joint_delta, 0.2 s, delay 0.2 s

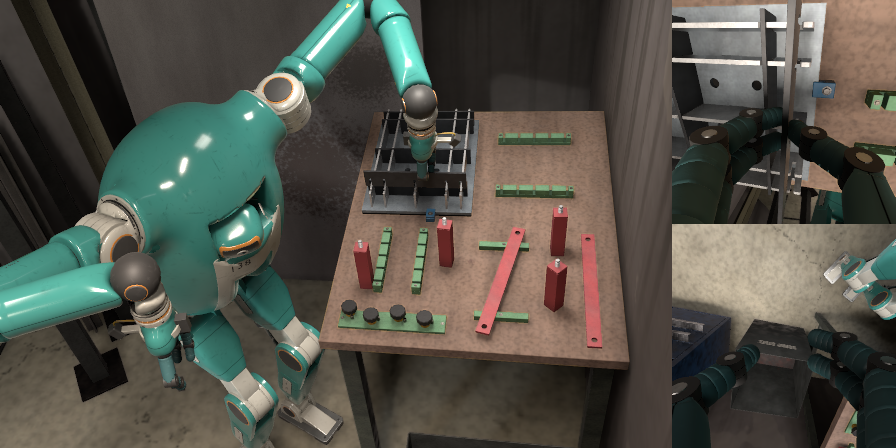R joints 25 111 17 131 -61 92 99, 310 -322 258, 0 0 -100, -68 73 0, 39, tips 0 -29 146, 12 27 147, -12 27 147. L joints 97 116 -92 136 -89 78 -23, 283 427 115, -11 15 -98, 43 -88 -18, 0, tips 0 10 145, 12 -6 145, -12 -6 145. Torso joints 434. Base. Camera 1088 -628 1267, -53 49 -69, 77 63 -14

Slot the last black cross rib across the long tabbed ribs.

R500499500500499501500501t500500500i500500500m500500500 L490493491482514478500500t500468478i500521489m500520488
